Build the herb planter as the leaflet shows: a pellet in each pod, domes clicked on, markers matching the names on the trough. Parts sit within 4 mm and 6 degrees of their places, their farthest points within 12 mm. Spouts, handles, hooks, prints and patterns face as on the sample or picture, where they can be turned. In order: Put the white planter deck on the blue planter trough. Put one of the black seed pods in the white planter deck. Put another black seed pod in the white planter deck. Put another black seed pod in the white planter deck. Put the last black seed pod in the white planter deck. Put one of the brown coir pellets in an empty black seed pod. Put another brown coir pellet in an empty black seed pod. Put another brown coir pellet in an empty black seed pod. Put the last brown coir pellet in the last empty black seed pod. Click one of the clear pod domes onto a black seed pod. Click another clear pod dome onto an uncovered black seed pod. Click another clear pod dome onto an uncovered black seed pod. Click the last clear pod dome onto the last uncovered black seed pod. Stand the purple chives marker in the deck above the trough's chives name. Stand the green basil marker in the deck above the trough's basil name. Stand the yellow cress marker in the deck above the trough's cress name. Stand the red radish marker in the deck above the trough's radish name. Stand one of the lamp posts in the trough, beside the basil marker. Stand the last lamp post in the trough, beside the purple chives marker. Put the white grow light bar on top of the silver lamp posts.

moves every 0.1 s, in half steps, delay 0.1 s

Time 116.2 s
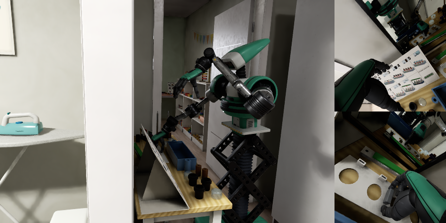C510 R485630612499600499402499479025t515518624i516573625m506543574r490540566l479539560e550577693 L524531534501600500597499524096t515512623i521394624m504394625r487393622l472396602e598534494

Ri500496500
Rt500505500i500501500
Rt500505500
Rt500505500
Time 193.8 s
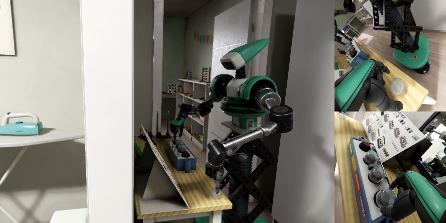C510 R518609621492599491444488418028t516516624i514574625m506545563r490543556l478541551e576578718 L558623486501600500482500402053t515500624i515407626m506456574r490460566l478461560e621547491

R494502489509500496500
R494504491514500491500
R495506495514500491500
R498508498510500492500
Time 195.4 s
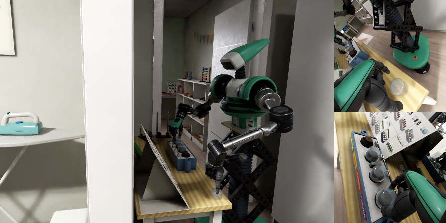C510 R517609619499600501443500418028t515516624i516573625m506545563r490543556l478541551e570580712 L558623486501600500482500402053t515500624i515407626m506456574r490460566l478461560e621547491

hold
hold
R498510502498500500500
R498518502496500501500
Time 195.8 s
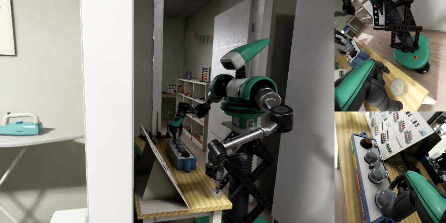C510 R517608619499600501443500418028t515516624i516573625m506545563r490543556l478541551e570580712 L558623486501600500482500402053t515500624i515407626m506456574r490460566l478461560e622547491

R500514500496500501500
R500504500
R500500500
hold
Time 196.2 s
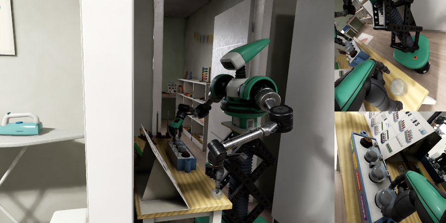C510 R517611619499600499443498418028t515516624i516573625m506545563r490543556l478541551e571580712 L558623486501600500482500402053t515500624i515407626m506456574r490460566l478461560e621547491

Rt502523496i502478495 L500504500t500497500i500502500
R500498500t501508499i501492499 L500518502t500495500i500504500
R500496500t500499500i500501500 L500534502t500495500
Rt500499500i500501500 L500536500t500495500i500504500
R500494498t500498500i500502500 L498528500t500495500i500504500
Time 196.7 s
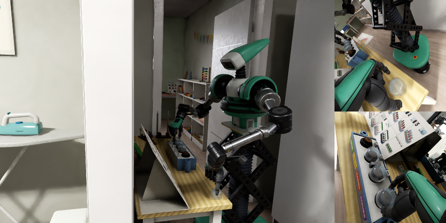C510 R517611619499600499443498418031t515514624i516575625m506545563r490543556l478541551e571580712 L558627487501600500482500402047t515495624i515411626m506456574r490460566l478461560e620550492

R500490500t500498500i500502500 L500514500t500495500i500504500
R500482500t500495500i500505500m500499502r500499501l500499501 Lt500495500i500504500
R500464502t500492500i499511500m500499505r500499502 Lt500496500i500504500
R492448507500504500500t500491500i499512500m500500506r500498506l500499504 Lt500496500i500504500
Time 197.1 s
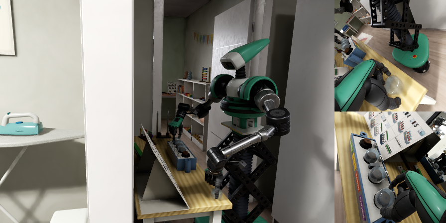C510 R517608619499600499443498418036t515511624i516579625m506545564r490542556l478541551e570580712 L558630487501600500482500402039t515490624i515416626m506456574r490460566l478461560e619551492

R467450530500512498500m500500506r500499504l501499504 Lt500497500i500504500
R441462555500520498500i500504500m500500506r500497505l501499506 Lt500497500i500504500
R428476571500524500500m500499505r500499505 Lt500497500i500505500
R423486576500524500500i500501500l500499504 Lt500496500i500505500
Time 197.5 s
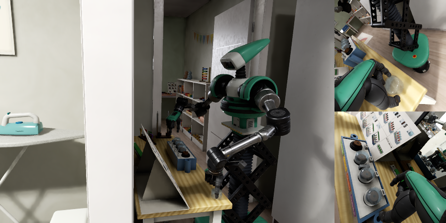C510 R509598627499600499435498424049t515503624i515589626m506544571r490540562l479539556e568575715 L558630486501600500482500402033t515486624i515420626m506456574r490460566l478461560e619551492

R423494576500524500500r500501503l500500502 Lt500496500i500505500
R421498575502524500500m500500501 Lt500501500i500501500
R421502573502524500500 Lt500494499i501507499m500500499r500500499l500500499
R421504575502524500500 Lt501487498i502514497m500500497r500500497l501500497
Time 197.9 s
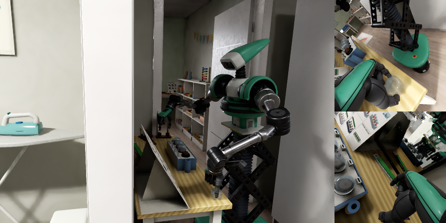C510 R493597643499600499423499436049t514503624i515590626m506544574r490540566l478539559e567572719 L558630487501600500482500402030t515485624i515423626m506456574r490460566l478461560e619551492

R423510576500524500500 Lt501482497i502517496
R428516573500524500500 Lm500500497r500500497
R441526557502522502500 Lt501482497i501516497m500500497r500500497l501499497
R459530538502516502500 Lm500500497
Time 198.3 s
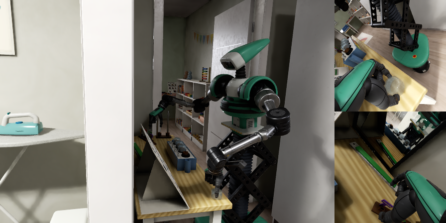C510 R477600658500600499413499450049t514503624i515590626m506544574r490540566l478539559e565571718 L558630487501600500482500402027t515483624i516426625m506456571r490460563l479461557e619551492

R480520518502508500500 Lm500500497r500500497
R494508507502504500500 Lm500500497r500500497l500500498
R500500500
Li502517497m500500497r500499497l500500498
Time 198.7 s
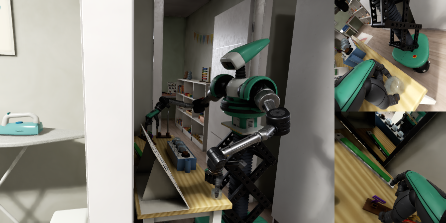C510 R473604662499600500411499455049t514503624i515590626m506544574r490540566l478539559e565571718 L558630487501600500482500402027t515483624i515425625m506456566r491460559l479460553e619551492

R500498500
hold
Ri500501500m500500501 Lm500499498r499499499l500499499
Rt501497501i502505501m499501512
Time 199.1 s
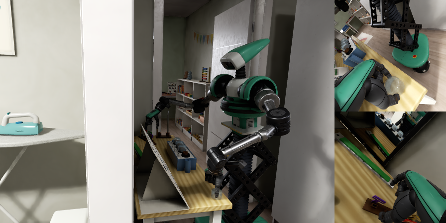C510 R473603662499600500411499455049t514503624i515591626m506544575r490540566l478539559e565571718 L558630487501600500482500402027t515483624i515426625m506456564r490459557l479460552e619551492

Rt501491501i505510500m499509532
Rt500487500i506510500m499537547 Lr500498499l500499499
Rt500489498i507510498m501559538
Rm501547519
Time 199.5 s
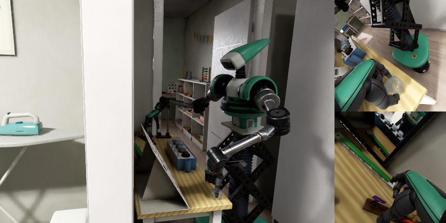C510 R473603662499600500411499455083t515490624i521602625m505574622r490540566l478539559e565571718 L558630487501600500482500402027t515483624i515426625m506455563r490457556l478458551e619551492

Rm501531503
Rm501512500
Ri500501500
Rt500499500m500503500
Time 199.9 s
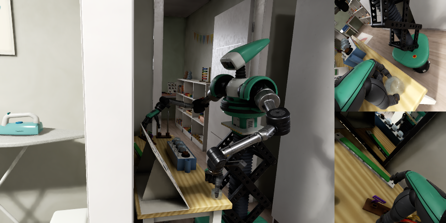C510 R473603662499600500411499455096t515488623i524606624m506605626r490540566l478539559e565571718 L558630487501600500482500402027t515483624i515426625m506455563r490457556l478458551e619551492

hold
hold
L496476511502500500500
L490454529502502500500e510476492
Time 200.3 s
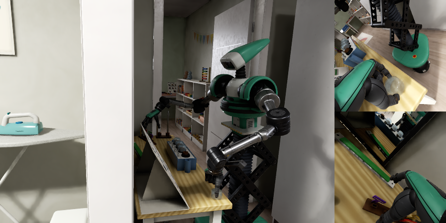C510 R473603662499600500411499455096t515488623i524606624m506606625r490540566l478539559e565571718 L558629487501600500482500402027t515483624i515426625m506455563r490457556l478458551e620550492

L481446553502504500500
L472452576504504499500
L467458589504504499500
L464462593504506499500
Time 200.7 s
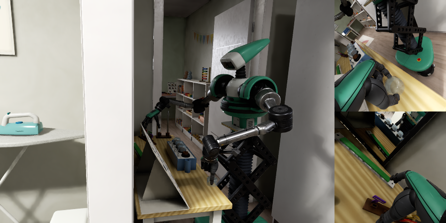C510 R473603662499600500411499455096t515488623i524606624m506607625r490540566l478539559e565571718 L553619502501600502479502402027t515483624i515426625m506455563r490457556l478458551e620547491

L464466593504506499500
L464466593504506499500
L466468593504506499500
L466470595506506499500e463512511
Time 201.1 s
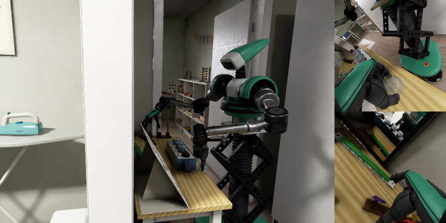C510 R473603662499600500411499455096t515488623i524606624m506607625r490540566l478539559e565571718 L544611523502600505474505404027t515483624i515426625m506455563r490457556l478458551e615550493

L463474597e461512512
L464474595504504499500e454516517
L464478595504506499500e448520522
L463478597506506501500
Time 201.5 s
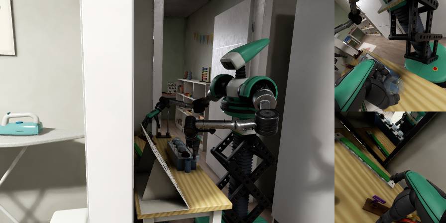C510 R473603662499600500411499455096t515488623i524606624m506607625r490540566l478539559e565571718 L537606543503600508471508405027t515483624i515426625m506455563r490457556l478458551e605553496

L463482599506506501500
L466488595504504499500
L471500578502504498500
L478510555504504501500
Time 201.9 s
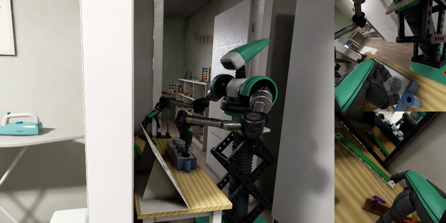C510 R473603662499600500411499455096t515488623i524606624m506607625r490540566l478539559e565571718 L531604560504599510468511406027t515483624i515426625m506455563r490457556l478458551e594558503

L488510528
L498504510
hold
hold
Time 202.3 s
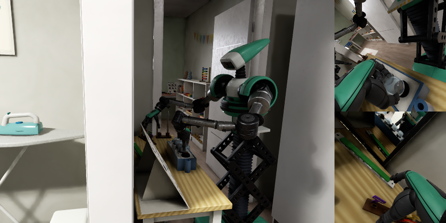C510 R473603662499600500411499455096t515488623i524606624m506607625r490540566l478539559e565571718 L529606564504599511467512406028t515483624i515425625m506455563r490457556l478458551e592559505

L500514498t501479496i502520495
L500526498500500498500t502472493i504527492
L500526498t502471493i504528492
L500516500t502470492i504529491
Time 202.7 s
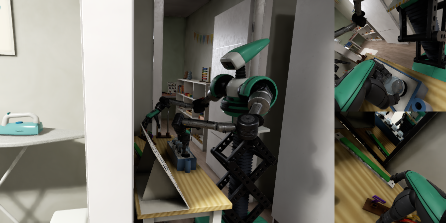C510 R473603662499600500411499455096t515488623i524606624m506607625r490540566l478539559e565571718 L529610564505599512467512406028t515483624i516426625m506455563r490457556l478458551e592561506

L503510507
L504506511498500502500
L504504511491500504500
L504504509482500507500
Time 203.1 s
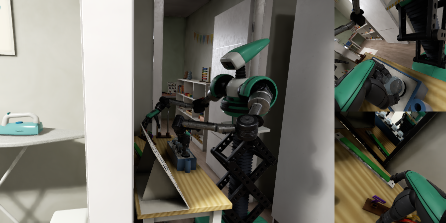C510 R473603662499600500411499455096t515488623i524606624m506607625r490540566l478539559e565571718 L530611565504600509467510406027t515483624i515425625m506455563r490457556l478458551e592561506

L503506507483498505500e495488495
L501506504489498504500
L500514500495500503500
L500522498
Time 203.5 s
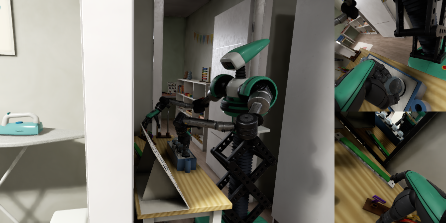C510 R473603662499600500411499455096t515488623i524606624m506607625r490540566l478539559e565571718 L530612566500600500467500406027t515483624i515425625m506455563r490457556l478458551e591559505

L501530496
L499536496
L499536496
L501530496
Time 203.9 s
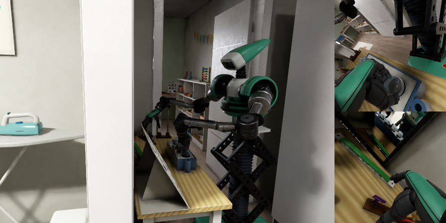C510 R474603662499600500411499455096t515488623i524606624m506607625r490540566l478539559e565571718 L530613566499600500467500406028t515483624i515426624m506455563r490457556l478458551e591560506

L501516496
L501502496
L499490496
L499480496
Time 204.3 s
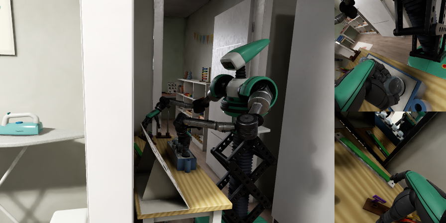C510 R473604662499600500411499455096t515488623i524606624m506607625r490540566l478539559e565571718 L530612565500600500467500406028t515484624i515426625m506455563r490457556l478458551e591560505

L500480498
L502488498
hold
L500498500
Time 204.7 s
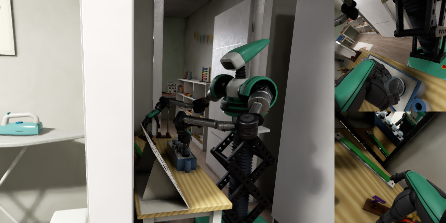C510 R473603662499600500411499455096t515488623i524606624m506607625r490540566l478539559e565571718 L530610565500600500467500406028t515484624i515426625m506455563r490457556l478458551e591559505

hold
L500502500
L498510500501500496500
L498516498501502494500
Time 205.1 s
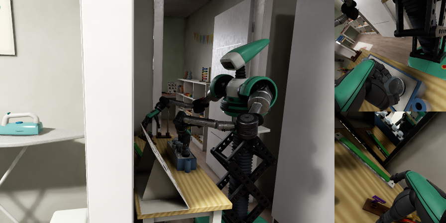C510 R473603662499600500411499455096t515488623i524606624m506607625r490540566l478539559e565571718 L530611565501600500467501406028t515484624i515426625m506455563r490457556l478458551e591559505

L498512498
hold
hold
hold
R500526500 Lt501484497i501515497
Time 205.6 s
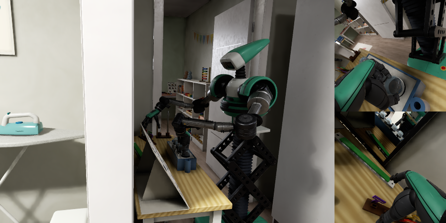C510 R473603662499600500411499455096t515488623i524606624m506607625r490540566l478539559e565571718 L530612565503600501466502406028t515484624i515426625m506455563r490457556l478458551e590560506

R500548500498500500500 L500498500t500499500i500501500
R502542498 L500496500t500501500i500499500
L500494500t500502500i501499500
L500490500t500502500i500498500
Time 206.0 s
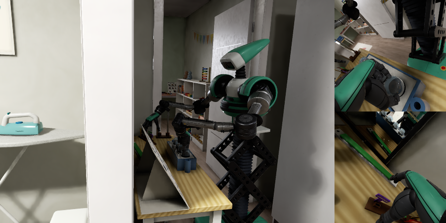C510 R473610661499600499411499455096t515488623i524606624m506607625r490540566l478539559e567573717 L530612565503600501466501406031t515486624i515424625m506455563r490457556l478458551e590560506

L500482500500498500500t500502500i500498500
R500500500 L500462500500496500500t500507500i500491500m500501504r500502504l500501503
L498442500500494500500t500511500i500487500m500502507
L491424494500482500500t500509500m500502508r500502507l501502506
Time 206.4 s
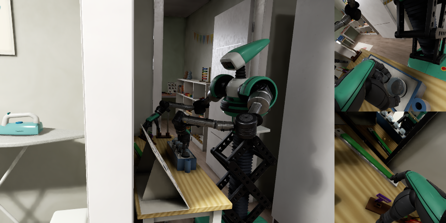C510 R473610661499600499411499455096t515488623i524606624m506607625r490540566l478539559e567573717 L529606565502600501468501405038t515490624i515419625m506456565r490458558l478459552e590558505

L484414488500468500500m500500506e508466481
L478408487500462500500m500499505l500500503e508462479
L477408485500460500500r500500502l500500502
L475410484500460500500t500499500r500500502l500500502
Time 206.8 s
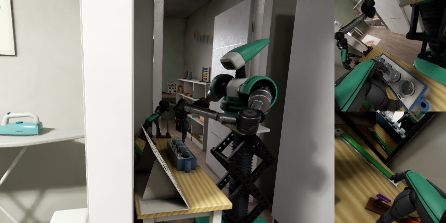C510 R474610661499600499411499455096t515488623i524606624m506607625r490540566l478539559e567573717 L525586562502600501493501400049t515497624i515410625m506457574r490459563l478460557e592551501

L473408484500460500500r500500502
L473408484500462500500r500500502
L473408482500462502500l500500501
L473410482498460502500
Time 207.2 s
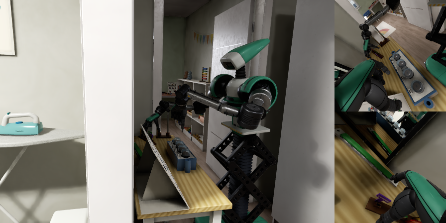C510 R473610661499600499411499455096t515488623i524606624m506607625r490540566l478539559e567573717 L520570559502600501518501402048t515496624i515410625m506456574r490459566l479460559e591544499

L473410482498460500500e493460496
L471408484500460500500e488456499
L471408484500460500500e487458501
L471410482500462502500e485460505
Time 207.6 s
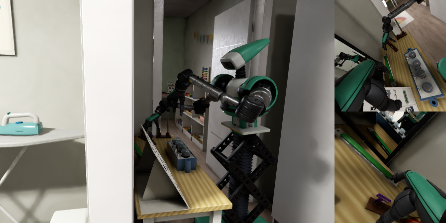C510 R473610661499600499411499455096t515488623i524606624m506607625r490540566l478539559e567573717 L514551556502600501545500411048t515496624i515410625m506456574r490459566l478460560e589536499

L473412482500462502500e482460508
L477424485500466500500e484464509
L482442490500474500500e484466509
L489466494498486500500e491480506
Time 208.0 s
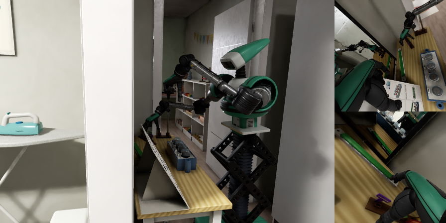C510 R474611661499600499411499455096t515488623i524606624m506607625r490540566l478539559e567573717 L508533552501600501568500427048t515496624i515410625m506456574r490459566l478460560e585528501

hold
hold
hold
R500514500t500503501i500497501m500497500
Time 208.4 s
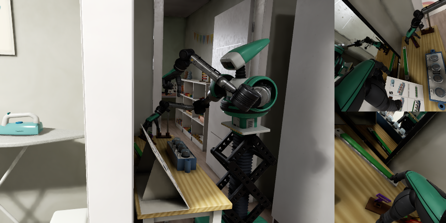C510 R473610661499600499411499455096t515488623i524606624m506607625r490540566l478539559e567573717 L507531552501600500569499428048t515496624i515410625m506456574r490459566l478460560e585527501

R500530500t500508501i500492501m500491500
R500534500t500511501i500489501m500488500
R500526500t500511501i500488500m500488500
R500514500t500512500i500489500m500488500
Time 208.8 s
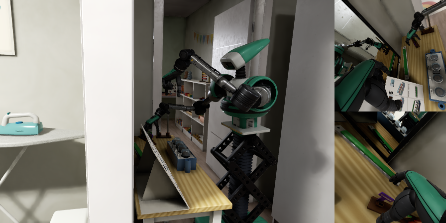C510 R473616661499600499411499455081t515498624i524594625m506595625r490540566l478539559e567575716 L507531552501600500569499428048t515496624i515410625m506456574r490459566l478460560e585527501

R502504500t500512500i500488500m500488500
Rt500511500i500488500m500488500
Rt500512500i500489500m500488500
Rt500511500i500488500m500488500
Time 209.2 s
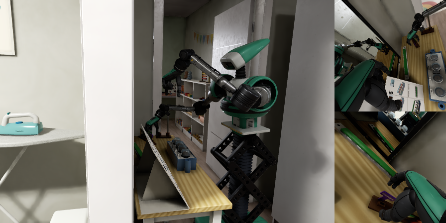C510 R473617661499600499411499455057t515510625i524582625m506582626r490540566l478539559e568575716 L507531551501600500569499428048t515496624i515410625m506456574r490459566l478460560e585527501

Rt500505500
Rt500502500m500495500
Rt500503500i500494500m500495500
Rt500504500i500495500m500495500
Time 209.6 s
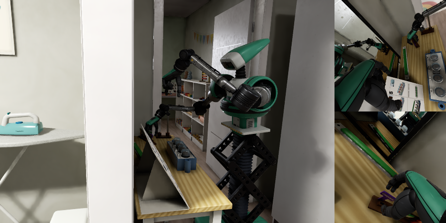C510 R473617661499600499411499455038t515518625i524571626m506571626r490540566l478539559e568575716 L507531551501600500569499428048t515496624i515410625m506456574r490459566l478460560e585527501

Rt500505500i500494500m500495500
Rt500505500i500494500m500494500
Rt500505500i500494500m500495500
Rt500505500i500494500m500494500
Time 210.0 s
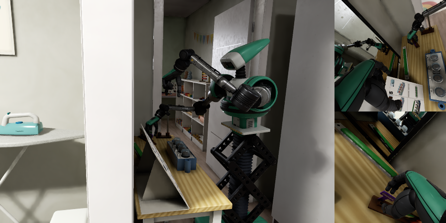C510 R473617661499600499411499455025t515524625i524563626m506564626r490540566l478539559e568575716 L507531551501600500569499428048t515496624i515410625m506456574r490459566l478460560e585527501

Rt500506500i500494500m500494500
Rt500506500i500494500m500494500
Rt500506500i500494500m500494500
Rt500506500i500494500m500494500
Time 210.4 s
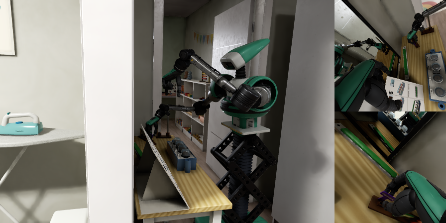C510 R473617661499600499411499455011t515530625i524556626m506557626r490540566l478539559e568575716 L507531552501600500569499428048t515496624i515410625m506456574r490459566l478460560e585527501

Rt500506500i500494500m500494500
Rt500506500m500495500
Rt500506499
Rt500503499i499496499m500498499
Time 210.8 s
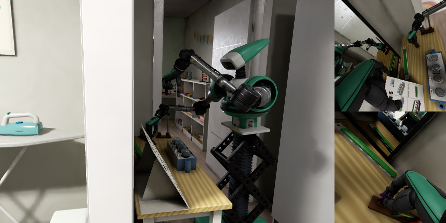C510 R473617661499600499411499455002t515535625i524552626m506552626r490540566l478539559e568575716 L507531551501600500569499428048t515496624i515410625m506456574r490459566l478460560e585527501

Rt500507498i499495498m500497498r500500499
Rt501511496i498493497m500495496r500500497l501500497
Rt501513496m500494497
Ri498494498r500500497
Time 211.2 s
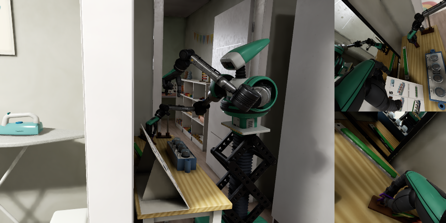C510 R473617661499600499411499455000t515536624i524550625m507552625r490540564l479539558e568575716 L507531552501600500569499428048t515496624i515410625m506456574r490459566l478460560e585527501

R500484500r500500497l501500498
R500460500m499494497l500500498
R509440488502502500500i498493497r500500497l500500498
R525436466502508500500r500500497l500500498
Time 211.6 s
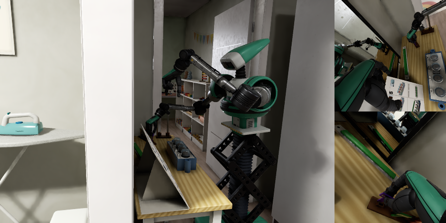C510 R474610661499600500410499456000t515537624i524550626m507552625r490540560l479539555e567573717 L507531552501600500569499428048t515496624i515410625m506456574r490459566l478460560e585527501

R542444444502514500500
R556454428500518500500t502512496i498494498r500501498l500501498
R562462419500518500500
R564468417500518498500
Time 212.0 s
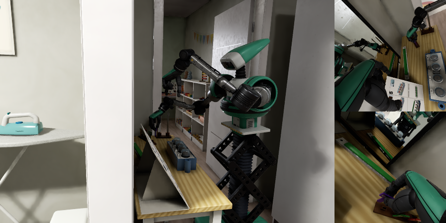C510 R485600647499600500406499466000t515537624i524550626m507551625r491541558l479540553e566576714 L507531551501600500569499428048t515496624i515410625m506456574r490459566l478460560e585527501

R564472417502518498500r499501499l500501499
R565476415502518500500
R565482414502518500500
R567488414500518498500r500501499l500501499
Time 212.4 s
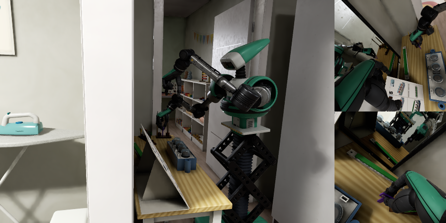C510 R498595630499600501402499479000t515536624i524550626m507551625r490541557l478541552e562582702 L507531552501600500569499428048t515496624i515410625m506456574r490459566l478460560e585527501

R558500426500516498500
R544514444500514500500
R525518466500510500500
R511510486
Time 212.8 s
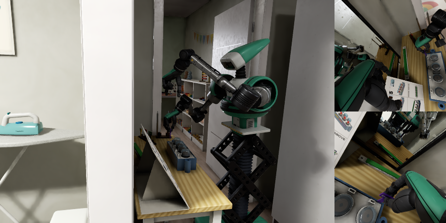C510 R507597617499600501401499490000t515536624i524550626m507551625r490542556l478542551e560586691 L507531551501600500569499428048t515496624i515410625m506456574r490459566l478460560e585527501

hold
R500500500
hold
hold
R500502502497498504500
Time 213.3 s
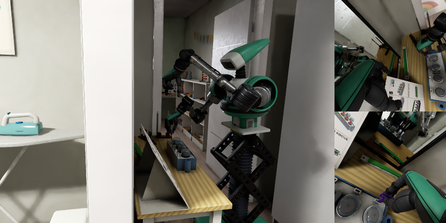C510 R508597617499600501401499490000t515536624i524550626m507551625r490542556l478542551e560587691 L507531551501600500569499428048t515496624i515410625m506456574r490459566l478460560e585527501

R500504502493498505500
R499506504495498505500
R499508504
R497512504
